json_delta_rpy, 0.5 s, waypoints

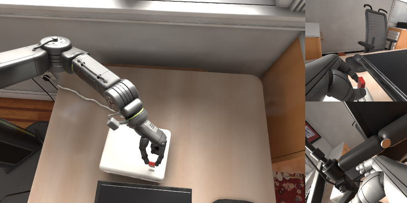R 394 -53 415, -39 87 -29, 92 37 -14, 81, tips 13 -10 103, 18 89 104, 3 90 105, -11 90 102, -24 88 86. L 479 493 161, 51 -54 -67, -77 -63 -9, 7, tips 13 -25 104, 13 -52 106, 6 -37 56, -8 -35 50, -18 -34 45. Camera 545 460 781, -30 22 -93, 64 76 -3

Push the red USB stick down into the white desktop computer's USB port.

{"right": {"position": {"x": 0.1, "y": 0.3, "z": 0.0}, "rotation": {"roll": 0.0, "pitch": -0.1, "yaw": 0.0}}, "left": {"position": {"x": 0.1, "y": -0.1, "z": -8.0}, "rotation": {"roll": 0.0, "pitch": -0.1, "yaw": -0.3}, "grip": 0.00, "thumb": {"thumb_x": 0.6, "thumb_y": -6.0, "thumb_z": -0.6}, "index": {"index_x": 0.5, "index_y": 6.0, "index_z": -1.5}, "middle": {"middle_x": -0.1, "middle_y": 0.1, "middle_z": -0.7}, "ring": {"ring_x": -0.1, "ring_y": 0.0, "ring_z": 0.0}, "little": {"little_x": 0.2, "little_y": -0.5, "little_z": 0.0}}}
